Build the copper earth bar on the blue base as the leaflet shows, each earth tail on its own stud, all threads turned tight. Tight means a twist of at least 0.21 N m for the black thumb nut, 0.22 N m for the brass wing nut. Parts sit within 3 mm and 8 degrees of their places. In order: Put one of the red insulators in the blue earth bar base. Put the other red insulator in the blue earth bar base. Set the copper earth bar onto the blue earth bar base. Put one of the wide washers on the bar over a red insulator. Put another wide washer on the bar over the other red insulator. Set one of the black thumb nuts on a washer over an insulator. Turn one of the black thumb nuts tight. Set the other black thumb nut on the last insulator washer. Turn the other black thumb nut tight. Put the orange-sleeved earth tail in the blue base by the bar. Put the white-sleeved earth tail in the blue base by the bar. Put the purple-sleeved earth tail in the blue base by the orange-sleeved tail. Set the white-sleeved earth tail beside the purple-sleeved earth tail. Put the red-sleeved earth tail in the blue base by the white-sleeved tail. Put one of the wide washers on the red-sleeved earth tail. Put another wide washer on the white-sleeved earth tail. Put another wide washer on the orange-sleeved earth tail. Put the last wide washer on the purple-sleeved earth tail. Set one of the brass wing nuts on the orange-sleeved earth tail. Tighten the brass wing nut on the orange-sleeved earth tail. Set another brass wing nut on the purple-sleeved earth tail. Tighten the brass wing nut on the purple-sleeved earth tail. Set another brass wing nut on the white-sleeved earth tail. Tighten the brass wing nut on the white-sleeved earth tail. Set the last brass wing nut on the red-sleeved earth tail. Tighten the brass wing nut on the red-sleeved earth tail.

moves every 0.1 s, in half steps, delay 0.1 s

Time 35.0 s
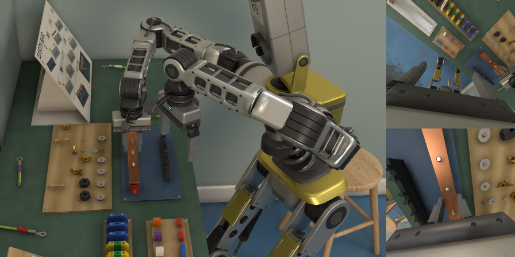C535 R464773605501600499401500488030e477708676 L498708528500600500447500585110e559665492

R500508500
R500504500
hold
R502498499
hold
R502498499500500500512
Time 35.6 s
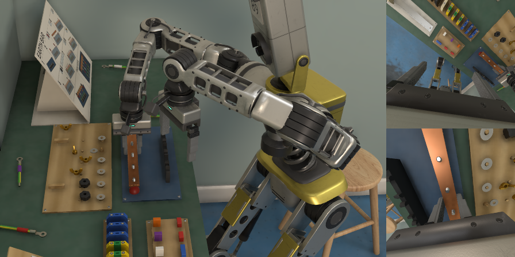C535 R464775605500600499401500488030e476709676 L498708528500600500447500585110e559665492

R500502500
hold
hold
hold
hold
R500482500
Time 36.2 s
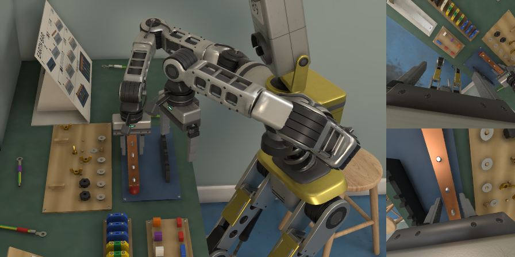C535 R464775605500600499401500488042e476709676 L498708528500600500447500585110e559665492

R499466498500500500492
R489458492e497480495
R474462482
R452476465
R435496451
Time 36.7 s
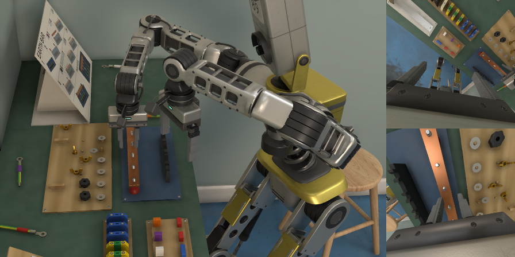C535 R458766601500600499401500488034e474705672 L498708528500600500447500585110e559665492

R428514446
R431526448
R446532459
R463536472
R479532486
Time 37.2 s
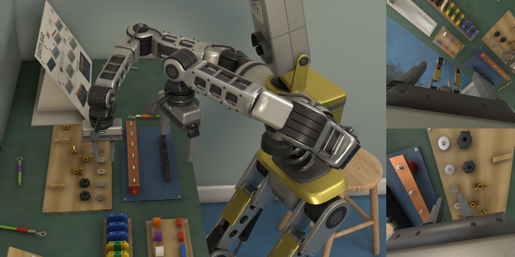C535 R443772590501600500401501488034e467705658 L498708528500600500447500585110e559664492

R494524497
R500512500
hold
hold
R500514500
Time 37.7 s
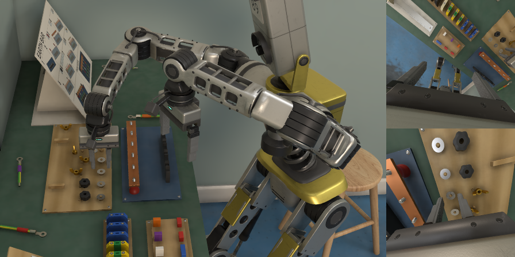C535 R442776589500600500401500488034e466707656 L498708528500600500447500585110e559665492

R500526500503500501500
R500524500
R500514500
R500510500
R500506500
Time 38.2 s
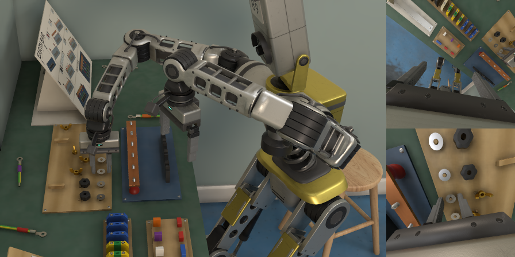C535 R442781589500600501401500488034e465709655 L498708528500600500447500585110e559665492

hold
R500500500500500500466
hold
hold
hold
